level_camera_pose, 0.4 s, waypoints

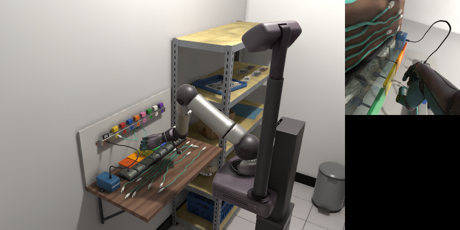R -166 876 1527, -74 41 53, -59 -2 -80, 8, tips 17 31 106, 18 63 108, 7 43 73, -10 40 65, -21 39 57. Base. Camera 1854, 0 41 91, 100 0 0
R459719632426541553441498420008t500500500i500500500m500500500r500500500l500500500 B500500500

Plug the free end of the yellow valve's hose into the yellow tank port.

R459719632426541554440498420008r500500501l500500503
